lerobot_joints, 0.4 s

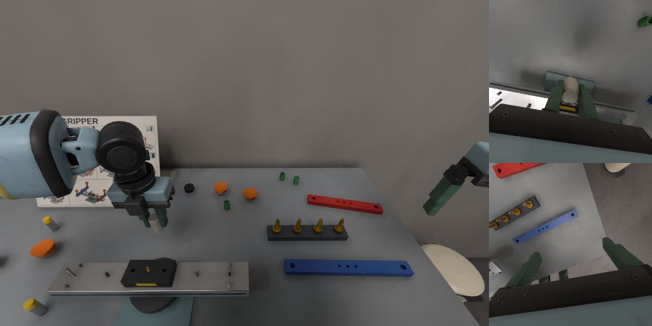R joints 144 74 -102 116 -75 102 -126, 402 -383 263, 0 1 -100, -21 -98 -1, 110. L joints 127 45 -106 109 96 -80 64, 476 208 141, 1 0 -100, 2 -100 0, 26. Torso joints 431. Base. Camera 187 0 534, 79 0 -61, 0 -100 0
{"right_j1.pos": 144.5, "right_j2.pos": 74.5, "right_j3.pos": -102.0, "right_j4.pos": 115.9, "right_j5.pos": -74.7, "right_j6.pos": 101.6, "right_j7.pos": -125.6, "right_grip.pos": 100, "left_j1.pos": 127.2, "left_j2.pos": 44.5, "left_j3.pos": -106.2, "left_j4.pos": 109.2, "left_j5.pos": 96.3, "left_j6.pos": -80.2, "left_j7.pos": 63.8, "left_grip.pos": 24, "t1.pos": 430.9, "forward.pos": 0.0, "left.pos": 0.0, "turn_left.pos": 0.0}

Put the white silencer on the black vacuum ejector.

{"right_j1.pos": 144.7, "right_j2.pos": 74.4, "right_j3.pos": -101.9, "right_j4.pos": 115.9, "right_j5.pos": -74.6, "right_j6.pos": 101.7, "right_j7.pos": -125.5, "right_grip.pos": 100, "left_j1.pos": 133.8, "left_j2.pos": 49.0, "left_j3.pos": -105.5, "left_j4.pos": 126.5, "left_j5.pos": 100.1, "left_j6.pos": -82.0, "left_j7.pos": 75.9, "left_grip.pos": 1, "t1.pos": 429.9, "forward.pos": -0.1, "left.pos": 0.0, "turn_left.pos": 0.0}
